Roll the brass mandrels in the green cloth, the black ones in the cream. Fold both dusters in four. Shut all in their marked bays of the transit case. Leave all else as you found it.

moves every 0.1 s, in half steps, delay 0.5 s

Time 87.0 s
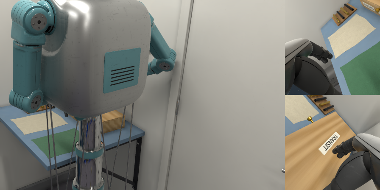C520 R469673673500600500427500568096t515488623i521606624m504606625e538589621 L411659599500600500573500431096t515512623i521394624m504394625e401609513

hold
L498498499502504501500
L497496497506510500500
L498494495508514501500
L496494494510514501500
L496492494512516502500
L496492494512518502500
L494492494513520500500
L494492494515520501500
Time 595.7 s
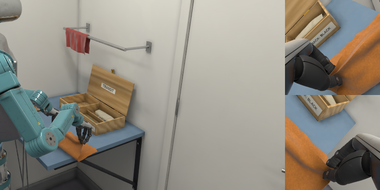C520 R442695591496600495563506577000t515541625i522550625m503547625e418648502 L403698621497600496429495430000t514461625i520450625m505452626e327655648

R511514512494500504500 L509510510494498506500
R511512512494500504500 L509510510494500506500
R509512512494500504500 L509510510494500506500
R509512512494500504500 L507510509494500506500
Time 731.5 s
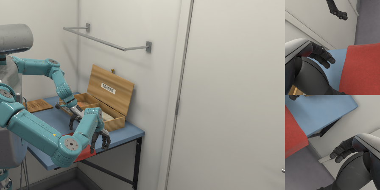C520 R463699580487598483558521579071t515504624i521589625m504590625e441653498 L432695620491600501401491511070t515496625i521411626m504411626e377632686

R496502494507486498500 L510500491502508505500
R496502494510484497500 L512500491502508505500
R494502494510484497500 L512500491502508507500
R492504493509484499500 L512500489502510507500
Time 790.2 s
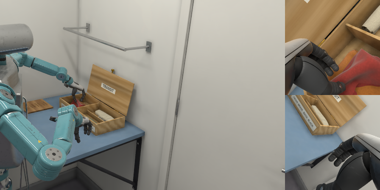C520 R444678572507598516539483590052t515513624i521580625m504580625e433648471 L411699732502600501415503448024t515473625i521434625m504433625e325623698

L497508501500512500500
L500510500500512500500
L500514500500508500500
L500518500500506500500
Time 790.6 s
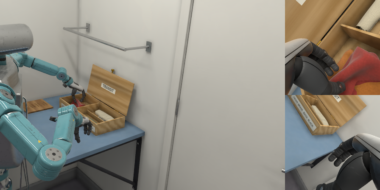C520 R444678572507598516539483590052t515513624i521580625m504580625e433648471 L411700732502600501410502456024t515473625i521434625m504433625e326624698

L500520500500504500500
L500520500
L500520500
L500520500
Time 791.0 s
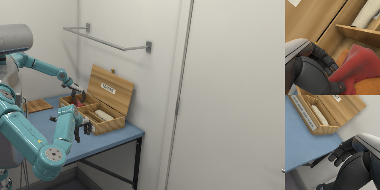C520 R444678572507598516539483590052t515513624i521580625m504580625e433648471 L411702732502600501407502464024t515473625i521434625m504433625e326625698

L500512500
L500504500
hold
hold
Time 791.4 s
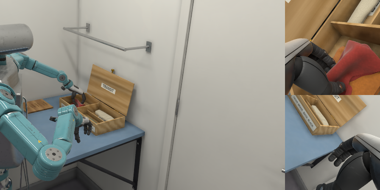C520 R444678572507598516539483590052t515513624i521580625m504580625e433648471 L411706732502600501406502466024t515473625i521434625m504433625e328627697

L500502500
L500504500
L500506500
hold
L500506500i500499500
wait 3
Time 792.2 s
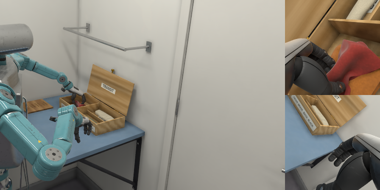C520 R444678572507598516539483590052t515513624i521580625m504580625e433648471 L411708732502600501406502466024t515473625i521433625m504433625e329629697

L500508500
hold
Li500501500
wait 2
L500506500t500507499i500494500m499493500
L500504500499502502500t500514499i501487500m499485500
L500504500499500502500t500519499i501481500m499483500
L500502500500494500500t500519499i500483499m500487500
L498502499500492500500t500514499i500488499m500492500
L500500500500492500500i499499500m501499500
L500502500500492500500t500496501i500505501m501502500
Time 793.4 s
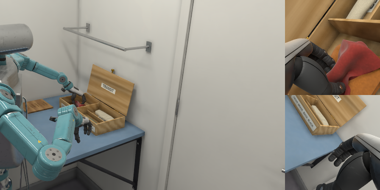C520 R444678572507598516539483590052t515513624i521580625m504580625e433648471 L411709732502600501406502466029t515475624i521431625m504431625e329629697

L500502500500492500500t500487501i500510501m500505500
L500504500500492500500t501481501i500511500m500506500
L500504500500492500500
L500504500500494500500t501487499i500507499m500505499
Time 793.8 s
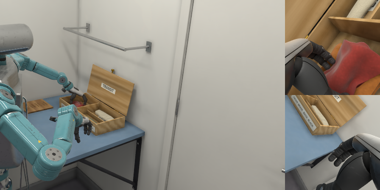C520 R444678572507598516539483590052t515513624i521580625m504580625e433648471 L410709732501600501407501463066t515495623i521412625m504415625e329629697

L500504500500496500500t500493499m500505499
L500504500500496500500t500496500
L501504498501496498500t500499500m500503500
Lt500501500
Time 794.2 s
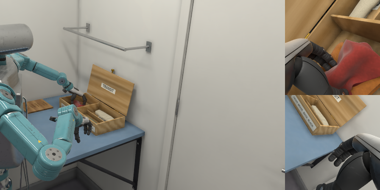C520 R444678572507598516539483590052t515513624i521580625m504580625e433648471 L410709732501600501410501457047t515484624i521422625m504420625e329629697

L500504500m500502501
hold
Lt500502501i500500501
hold
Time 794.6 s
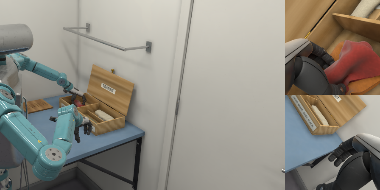C520 R444678572507598516539483590052t515513624i521580625m504580625e433648471 L410710732501600501411501454036t515477624i521426625m504425624e329629697

hold
L500504500t501501500i500501500m500501500
hold
L500502500501500496500
L498502499502498494500
L498502499503496492500
L498502499505496493500
L498502499505496493500
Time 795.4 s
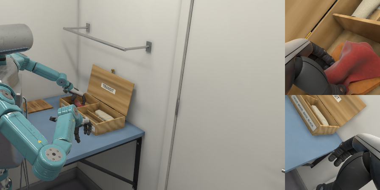C520 R444678572507598516539483590052t515513624i521580625m504580625e433648471 L411710732501600501411502453036t515478624i521427626m504427625e329629697

L498504499502496494500
L496504499501496496500
L496504499
L496504499500496500500
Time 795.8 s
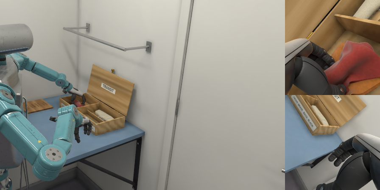C520 R444678572507598516539483590052t515513624i521580625m504580625e433648471 L410709732505600502412505452035t515478624i521427626m504428625e327628697

L494504498500496500500t500501501
L495504496500496500500
L495504496500496500500
L494506498500496500500i500501500m500501500
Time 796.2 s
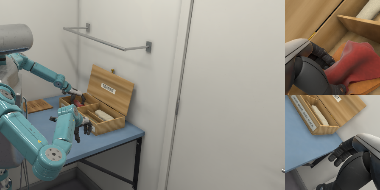C520 R444678572507598516539483590052t515513624i521580625m504580625e433648471 L410709732509600505414510450035t515478624i521427626m504428625e326627697

L496506499500496500500t501502500
L497504497
Lt500502500i500501500m500501500
L498506499
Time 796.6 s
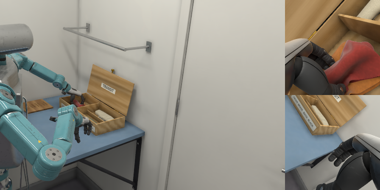C520 R444678572507598516539483590052t515513624i521580625m504580625e433648471 L409709731509599505416510447034t515476624i521427626m504428625e325627697

hold
hold
L500498500
L498496499
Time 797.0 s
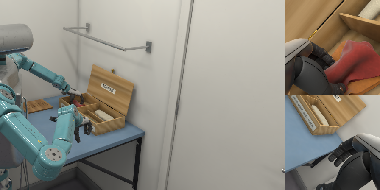C520 R444678572507598516539483590052t515513624i521580625m504580625e433648471 L409709731509599506417510445032t515475624i521428626m504428625e325626697

L498492499
L500488500
L502486501
L500486500
L500484500
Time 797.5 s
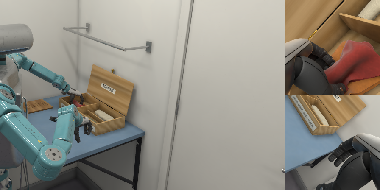C520 R444678572507598516539483590052t515513624i521580625m504580625e433648471 L409709731508599505417510445033t515476624i521428626m504429625e325626697

L500484500
L500484500497500501500
L502482501497498503500t500506501i500495500m500494500
L502482501499498504500t500511501i500490500m500490500
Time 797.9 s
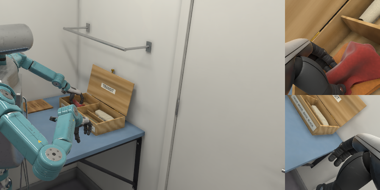C520 R444678572507598516539483590052t515513624i521580625m504580625e433648471 L408706731508599506417510445033t515477624i521428626m504429625e324625697

L504482499499500504500i500491500
L504484499497498503500
L504484501m500498500
L504484501499498502500
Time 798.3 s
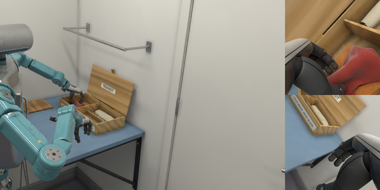C520 R444678572507598516539483590052t515513624i521580625m504580625e433648471 L408703731508600505417509445033t515477624i521428626m504429625e323623697

L502486501
L503486499499500504500
L504488501
L504488501497498501500
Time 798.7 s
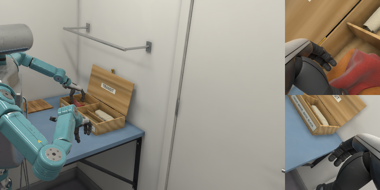C520 R444678572507598516539483590052t515513624i521580625m504580625e433648471 L409699731505600503418506443053t515487625i521419626m504419625e323622697

L502490501
hold
hold
hold
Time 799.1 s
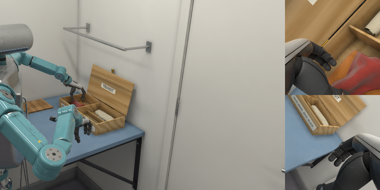C520 R444678572507598516539483590052t515513624i521580625m504580625e433648471 L410696731503600503418504443054t515488625i521419626m504419625e323621697

L504502499499498502500t501494500i500506500m500506500
L508502501t501488500i500511500m500511500
L512504502499498502500i500512500m500512500
L514504503499498502500t500498500i500502500m500501500
L515504501499496504500t500494498i500504499m500502499
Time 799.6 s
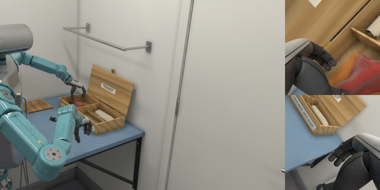C520 R444678572507598516539483590052t515513624i521580625m504580625e433648471 L410694731503600502418503442054t515488625i521419626m504419625e323621697

L515502501497496503500t500496500i500503500m500503500
L516504502497496501500t500496499i500504499m500503499
L516506502499496502500t500494499i500505499m500503500
L516504502499496504500t499500500i500501500m500500501
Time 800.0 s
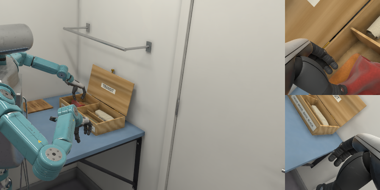C520 R444678572507598516539483590052t515513624i521580625m504580625e433648471 L412695731501600501419502441033t516478625i521429626m504429625e325623698

L516504502499496504500t500496499i500503500m500501500
L516504502497496501500t500502501i500499501m500501500
L515504501497496501500t500498500i500501500m500502499
L515504501499496504500t500502501i500498500m500501500
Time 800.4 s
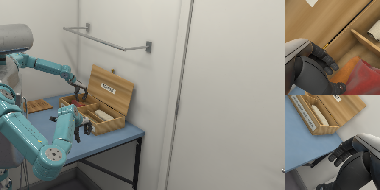C520 R444678572507598516539483590052t515513624i521580625m504580625e433648471 L415696731500600499421499439027t516474624i521432625m504431625e328626698

L514504503499496502500i500499500
L512504502499496502500
L508502501
hold
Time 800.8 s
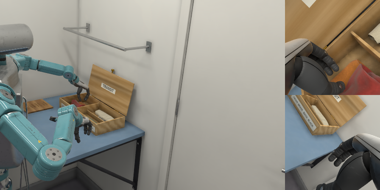C520 R444678572507598516539483590052t515513624i521580625m504580625e433648471 L419697732498600498423497436024t515472624i521434625m504432625e332630697

hold
L500500500
hold
Lt500498500i500502500m500502500
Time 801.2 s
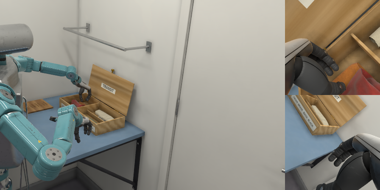C520 R444678572507598516539483590052t515513624i521580625m504580625e433648471 L421698732496600497425495434025t515473625i521433625m504433625e336632697

L496500501497498501500t500496499m500501500
L494500500497498503500t500498500m500502500
L491500501497498503500t500496499i500502500
L489502500497498503500t500492498i500504499m500502499
L487502500496496505500t500499500i500501500m500501500
L488504498496496505500t500502500i500499500
L491504501494496504500
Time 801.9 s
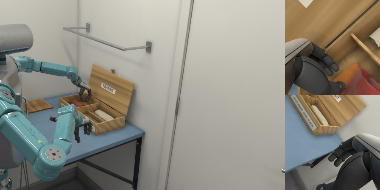C520 R444678572507598516539483590052t515513624i521580625m504580625e433648471 L421698732495600496426493434022t515471624i521434625m504434625e337633697

L491504501494498506500t500503501
L491504501495498507500
L491506501496496505500
L493508502494496504500
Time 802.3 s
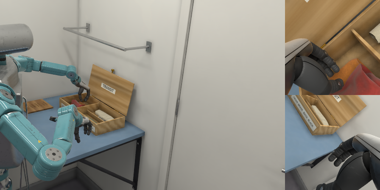C520 R444678572507598516539483590052t515513624i521580625m504580625e433648471 L419698732492599493427490432016t515467623i521437625m504436625e336632697

L495508502494496506500
L497512503495496507500
L499518502496498505500
L497522501496498505500
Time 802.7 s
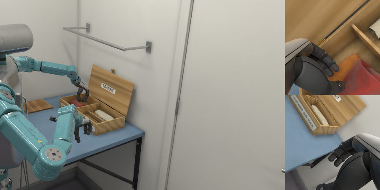C520 R444678572507598516539483590052t515513624i521580625m504580625e433648471 L416699732488599489429484431020t515471624i521435625m504436625e337632697

L497522501497498503500
L500518500
L500516500
L500514500
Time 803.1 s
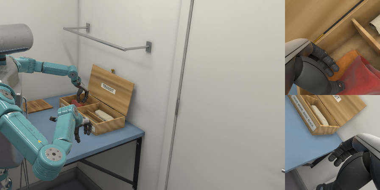C520 R444678572507598516539483590052t515513624i521580625m504580625e433648471 L415701732485598485432478430021t515471625i521435625m504436625e339634697

L500512500
L500508500
hold
hold
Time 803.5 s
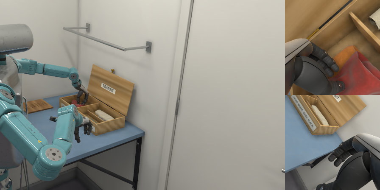C520 R444678572507598516539483590052t515513624i521580625m504580625e433648471 L415705732483597483433476430021t515471625i521435625m504436625e341636696

hold
L501500503t500494500i500504500m500505500
L503500503
L503500503t500494500i500504500
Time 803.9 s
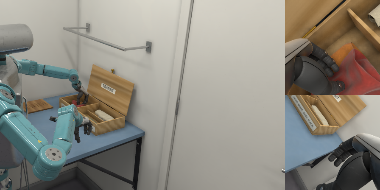C520 R444678572507598516539483590052t515513624i521580625m504580625e433648471 L415708732483597483433476430021t515471625i521435625m504436625e341637696

L503500503t500494500i500504500m500505500
L503502503t500494499i500504500m500505500
L505502504t500494499i500504500
Lt500494500i500505500m500505500
L503500503t500496500i500505500m500505500
Lt500496500i500505500m500505500
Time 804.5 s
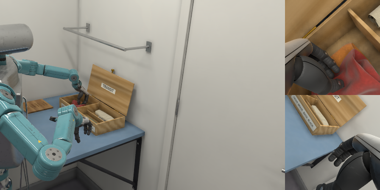C520 R444678572507598516539483590052t515513624i521580625m504580625e433648471 L415708733483597483433476430012t515467625i521439625m504440625e342637696

Lt500493500i500506500m500506500
L498500499i500506499m500506499
Lt500494499i500507498
Lt500490497i499507498m500506498
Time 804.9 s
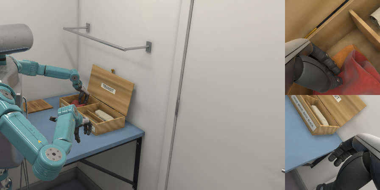C520 R444678572507598516539483590052t515513624i521580625m504580625e433648471 L416708733483597483433476430002t515461624i521443625m504445625e343638696

Lt501485495i499509497m501507497
Lt502481494i498511496m501508496
Lt502481494i498511496
hold
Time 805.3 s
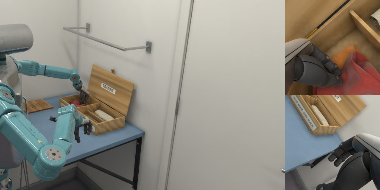C520 R444678572507598516539483590052t515513624i521580625m504580625e433648471 L416708734483597483433476430000t515460626i522447626m504449627e343638696

Li499511496
hold
L500498500
L502492501501502498500
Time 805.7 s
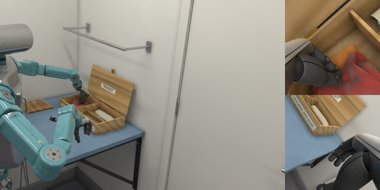C520 R444678572507598516539483590052t515513624i521580625m504580625e433648471 L416708734483597483433476430000t515460626i521450626m504450627e343638696

L502488501t502481494
L502488501503502497500
L503488503503502497500
L503490503503502497500
L503492503504502495500
L503494503504502495500
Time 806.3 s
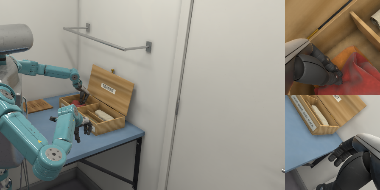C520 R444678572507598516539483590052t515513624i521580625m504580625e433648471 L416706734484597483432477430000t514459626i522451625m504450627e343637696

L505494504503502497500
L505492504505502498500
L503494503506502496500
L501496503504502495500
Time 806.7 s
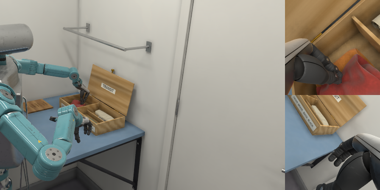C520 R444678572507598516539483590052t515513624i521580625m504580625e433648471 L417704734486598486431480431000t514457626i521453625m504450627e342636696

L503498503503502497500
L503500503503502499500
L502500501501502498500
hold
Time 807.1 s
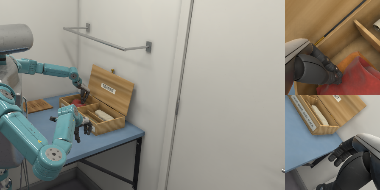C520 R444678572507598516539483590052t515513624i521580625m504580625e433648471 L418703735488599489429484431000t514458626i521452625m504450626e341636696

hold
hold
hold
L502500501503500499500
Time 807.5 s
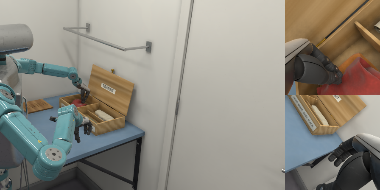C520 R444678572507598516539483590052t515513624i521580625m504580625e433648471 L419702736490599491428487432000t514458626i521452625m504450626e340635696

L503500503503500497500
L505500504503502497500
L505500504504502495500
L505500504505502493500
L504500506505502493500
L507500505506502494500
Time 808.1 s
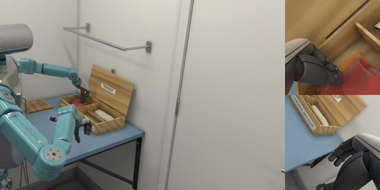C520 R444678572507598516539483590052t515513624i521580625m504580625e433648471 L419702736491599492428488432000t514458626i521452625m504450626e339635696

L507500505506502494500
L507500505506502494500
L506500506506502494500
L506502506505502493500
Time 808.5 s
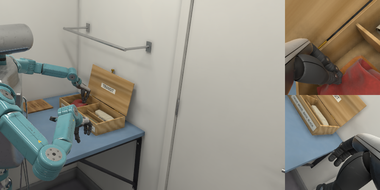C520 R444678572507598516539483590052t515513624i521580625m504580625e433648471 L420702737495600495426493433000t514458626i521452625m504450626e339635696

L506502506505502493500
L505504504506502494500
L505506504506500494500
L505504504504500495500
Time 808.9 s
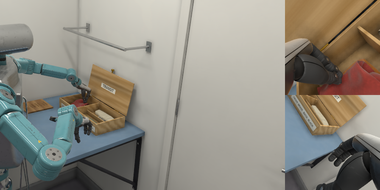C520 R444678572507598516539483590052t515513624i521580625m504580625e433648471 L421702738499600500425499434000t514458626i521452625m504450626e338635696

L505504504504502495500
L503504503504502495500
L502504501503500497500
L502502501
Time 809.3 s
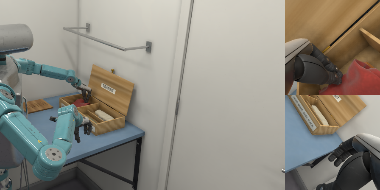C520 R444678572507598516539483590052t515513624i521580625m504580625e433648471 L423703739504600504424505435000t514458626i521452625m504450626e337636696

L502502501501500498500
hold
hold
hold
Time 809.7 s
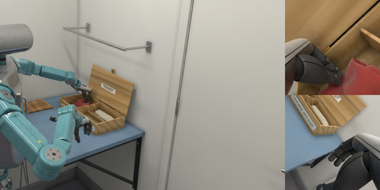C520 R444678572507598516539483590052t515513624i521580625m504580625e433648471 L424704740508599507424510436000t514458626i521452625m504450626e337637696

Lt502487496i499505498m500504498
Lt502499498i500493501m500496498
Lt501511500i501488501m500488500
L500500500t501512499i501487500
